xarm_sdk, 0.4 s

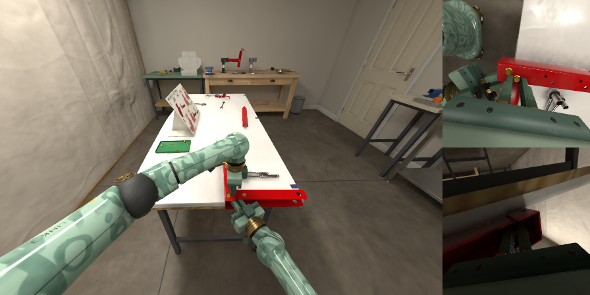R 545 -45 37, 87 49 1, -49 87 0, 10. L 552 -45 70, 0 -1 -100, 100 -5 0, 17. Base. Head 0 35. Camera 178 0 532, 82 0 -57, 0 -100 0
right.set_servo_cartesian([545.2, -45.1, 36.6, -13.6, 89.4, 15.9])
right.set_gripper_position(77)
left.set_servo_cartesian([552.2, -45.2, 69.9, 179.9, 0.3, 86.9])
left.set_gripper_position(129)
base.move(0.0, 0.0, 0.0)
head.move(0.1, 35.1)

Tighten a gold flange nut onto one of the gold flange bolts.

right.set_servo_cartesian([545.7, -45.1, 36.1, -19.2, 89.5, 10.2])
right.set_gripper_position(0)
left.set_servo_cartesian([555.2, -45.2, 70.2, 180.0, 0.2, 116.4])
base.move(-0.1, -0.1, 0.0)
